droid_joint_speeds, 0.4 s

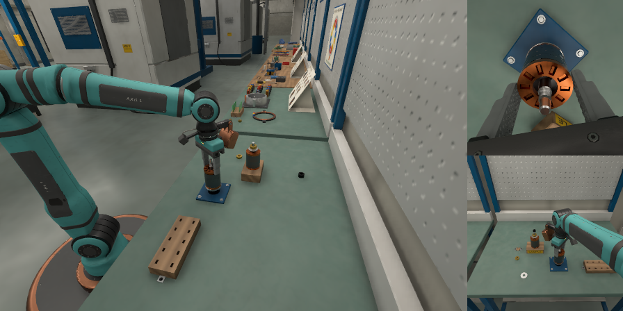R joints -33 -9 113 0 76 -31, 472 271 123, 0 0 -100, -90 43 0, 58. Camera 829 -254 555, -38 76 -52, 90 43 -3

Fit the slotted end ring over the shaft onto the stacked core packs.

[0.00, 0.00, 0.00, 0.00, 0.00, 0.00, 0.54]
